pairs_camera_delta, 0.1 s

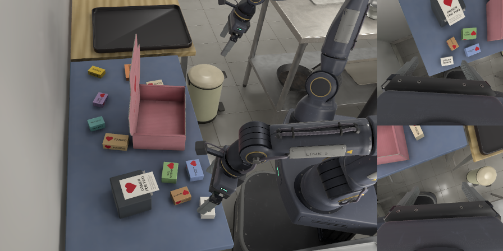R 132 -308 1306, -41 60 69, 4 -74 67, 110. L 47 159 878, -40 55 73, 22 -71 67, 110. Base. Camera 926, 7 -67 -74

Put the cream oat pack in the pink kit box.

R: position x=+0 y=+0 z=+1 rotation rx=-0.2 ry=+0.1 rz=-0.1 | L: position x=+0 y=-1 z=+1 rotation rx=-0.1 ry=+0.1 rz=-0.1 | base forward=+24 left=-26 turn_left=+2.7
